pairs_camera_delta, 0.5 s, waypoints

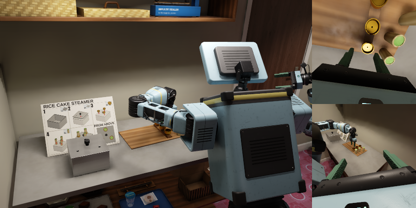R 694 -127 1444, -91 7 41, 27 -65 71, 110. L 69 126 1639, -5 92 39, 91 -12 41, 59. Base. Camera 1642, 4 -92 -38

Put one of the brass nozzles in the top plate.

R: position x=+0 y=+0 z=+0 | L: position x=+12 y=+19 z=+17 rotation rx=-1.0 ry=+3.7 rz=+0.9 | base forward=+0 left=+0 turn_left=+0.0
